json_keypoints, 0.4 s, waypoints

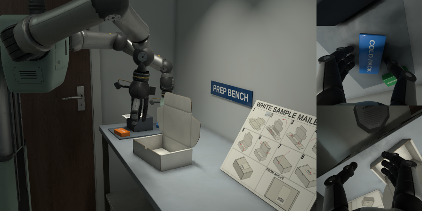R 425 -130 1083, -12 2 -99, 15 99 0, 59, tips 0 -39 145, 23 38 147, 0 38 147, -23 38 146. L 582 457 910, 1 -1 -100, 16 99 -1, 73, tips 0 46 145, 23 -45 147, 0 -45 147, -23 -45 146. Base. Camera 450 -1323 1391, 5 98 -21, 100 -5 0
{"right": {"points": [439.9, -132.0, 1202.0, 419.3, -168.9, 1082.9, 431.2, -90.6, 1082.9], "thumb": [0.0, -39.1, 144.8], "index": [23.0, 37.8, 146.7], "middle": [0.0, 37.9, 146.6], "ring": [-23.0, 37.9, 146.4]}, "left": {"points": [581.4, 458.1, 1030.3, 589.9, 503.3, 910.0, 574.6, 411.3, 910.5], "thumb": [0.0, 46.2, 144.8], "index": [23.0, -44.8, 146.6], "middle": [0.0, -44.8, 146.8], "ring": [-23.0, -44.7, 146.5]}, "base": [0.0, 0.0, 0.000]}

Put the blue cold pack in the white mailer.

{"right": {"points": [440.1, -132.1, 1201.9, 419.5, -169.2, 1082.8, 431.5, -90.3, 1082.9], "thumb": [0.0, -39.3, 145.2], "index": [23.0, 38.4, 146.7], "middle": [0.0, 38.3, 146.7], "ring": [-23.0, 38.3, 146.4]}, "left": {"points": [580.7, 457.5, 1029.9, 588.5, 497.8, 909.7, 574.9, 415.5, 910.1], "thumb": [0.0, 41.2, 144.8], "index": [23.0, -39.8, 146.6], "middle": [0.0, -39.8, 146.8], "ring": [-23.0, -39.7, 146.4]}, "base": [0.0, -0.2, 0.000]}
